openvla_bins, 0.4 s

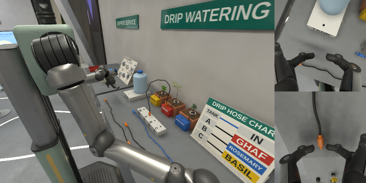R 198 466 454, 5 90 43, 89 -24 40, 28, tips 0 -24 129, 23 102 129, 0 22 130, -23 103 129. L -190 -23 1178, 36 64 68, 69 31 -66, 28, tips 0 23 129, 23 -103 129, 0 -22 130, -23 -102 129. Base. Camera 1452, -3 -89 -46

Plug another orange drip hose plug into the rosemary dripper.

128 131 134 128 129 129 56 128 128 128 128 128 128 128 128 128 128 128 128 128 128 128 128 128 128 56 128 128 128 128 128 128 128 128 128 128 128 128 128 128 128
